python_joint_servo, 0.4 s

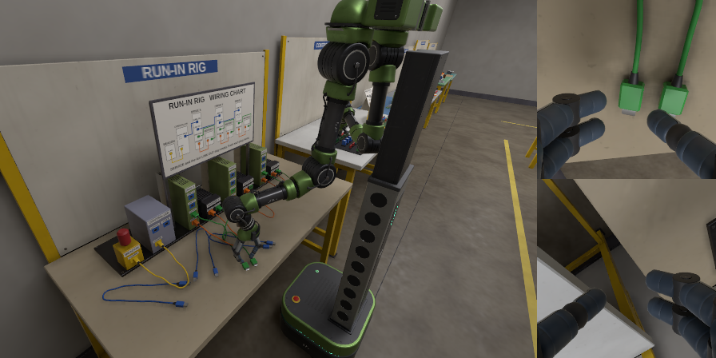R joints 42 -15 125 -20 -86 -101, 345 -449 244, 41 8 -91, 41 88 26, 30, tips 0 -24 146, 12 23 146, -12 23 147. L joints 59 -2 82 0 -111 11, 229 499 55, -3 18 -98, -38 -91 -15, 31, tips 0 24 145, 12 -23 147, -12 -23 146. Torso joints 817. Base. Camera -258 1066 843, 50 -71 -50, -80 -60 5
right.servo_j([0.740, -0.270, 2.177, -0.344, -1.497, -1.757])
right.gripper.move(0.030)
right.move_thumb(0.000, -0.024, 0.146)
right.move_index(0.012, 0.023, 0.146)
right.move_middle(-0.012, 0.023, 0.147)
left.servo_j([1.028, -0.038, 1.430, 0.001, -1.944, 0.188])
left.gripper.move(0.031)
left.move_thumb(0.000, 0.024, 0.145)
left.move_index(0.012, -0.023, 0.147)
left.move_middle(-0.012, -0.023, 0.146)
torso.move(0.817)
base.move(0.000, 0.000, 0.000)

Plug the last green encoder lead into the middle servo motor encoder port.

right.servo_j([0.741, -0.270, 2.176, -0.343, -1.496, -1.758])
right.move_thumb(0.000, -0.023, 0.146)
right.move_index(0.012, 0.022, 0.146)
right.move_middle(-0.012, 0.022, 0.147)
left.servo_j([1.017, 0.115, 1.124, -0.012, -1.938, 0.169])
left.gripper.move(0.029)
left.move_thumb(0.000, 0.023, 0.145)
left.move_index(0.012, -0.021, 0.147)
left.move_middle(-0.012, -0.021, 0.146)
